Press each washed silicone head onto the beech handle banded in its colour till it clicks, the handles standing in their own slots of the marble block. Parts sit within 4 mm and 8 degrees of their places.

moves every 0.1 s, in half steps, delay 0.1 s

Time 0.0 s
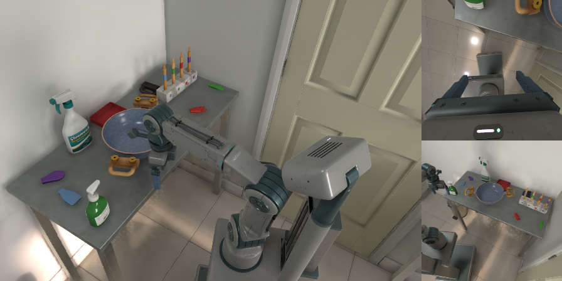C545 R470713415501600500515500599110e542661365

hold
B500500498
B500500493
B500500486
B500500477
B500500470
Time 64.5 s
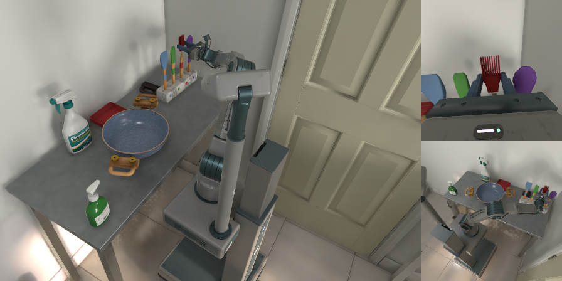C545 R469716632416501554554501584040e538680522

R500508503
R500510503
R500510500
R499510498
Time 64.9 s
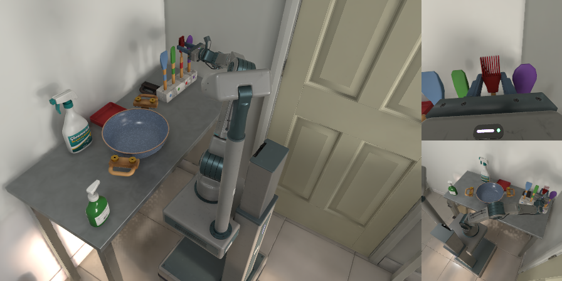C545 R469718632415500553553501585040e538681523

R500510500
R501510502
R500510500
R500510500
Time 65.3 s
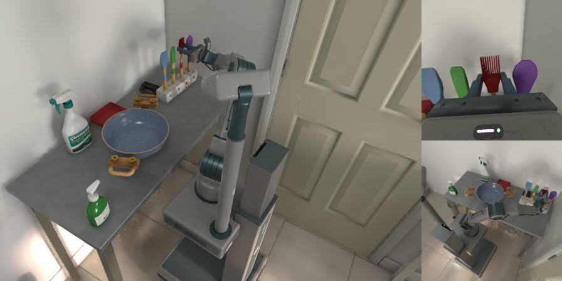C545 R469720632415500553553501585040e539682524

hold
R500502500
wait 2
R500510500
R500522500
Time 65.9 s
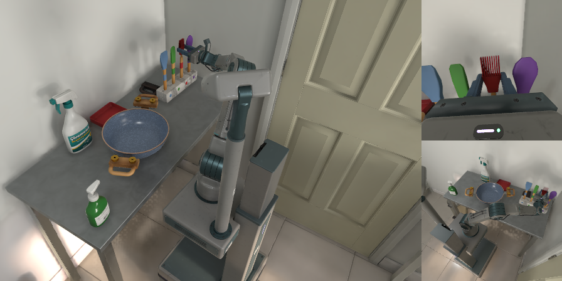C545 R469721632415500553553501585040e539683524

R500534500498500497500
R500538500496500495500
R500538500495500494500
R500540503
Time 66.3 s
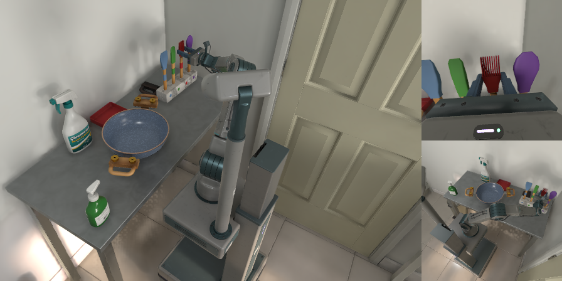C545 R469725632415501553553500585040e539684526

R500536503
R501538504
hold
hold
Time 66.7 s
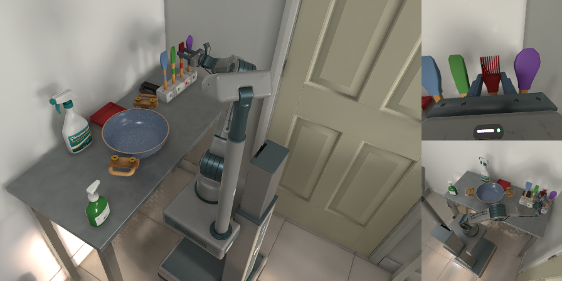C545 R469725631415500553553499585040e539684526

R499520506495500496500
R499504506496500498510
R499500506497500500506
hold
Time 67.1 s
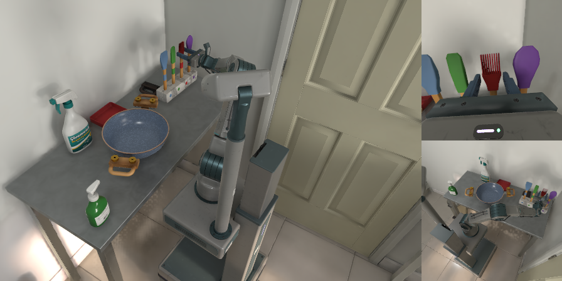C545 R469726632415500553553501585046e539684526

hold
hold
hold
hold
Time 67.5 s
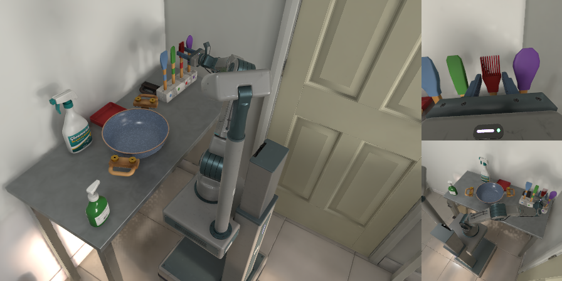C545 R469725632415500553553501585046e539684526

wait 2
R508500494
R519498488
R531494482
R539488476500500500524
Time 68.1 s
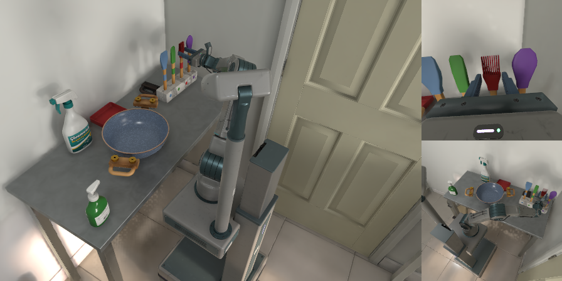C545 R472725630415500553553501585046e540683524

R544476469
R549466468
R542460473e511474462
R530462480e509480468
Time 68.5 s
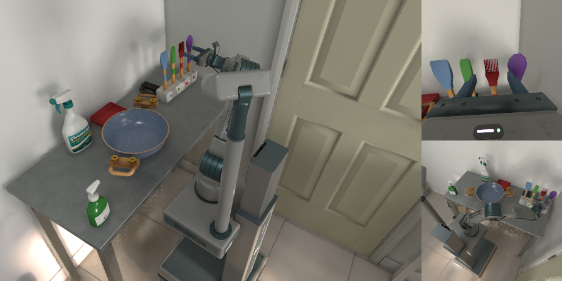C545 R482719624415500553553500585070e542677516

R514470489
R505480496
R500490500
hold
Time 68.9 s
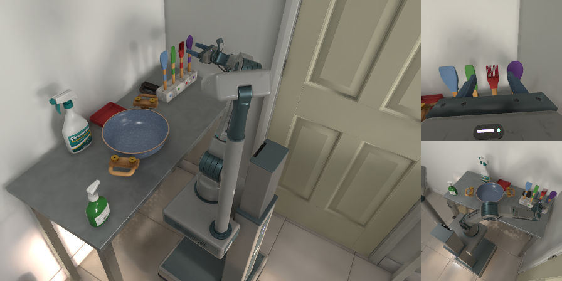C545 R484714623415500553553501585070e543675513

hold
hold
hold
hold
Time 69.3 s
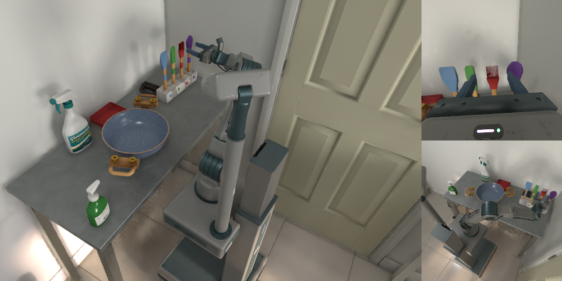C545 R484714623415500553553500585070e542675513

hold
hold
hold
hold
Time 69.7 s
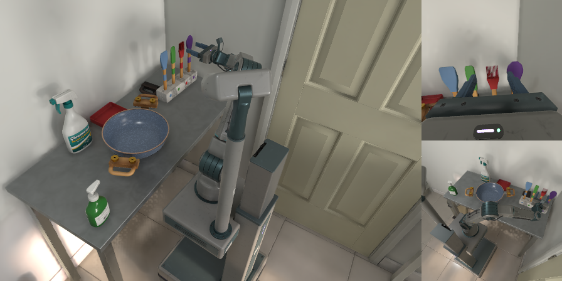C545 R484714623415500553553500585070e543675513

done
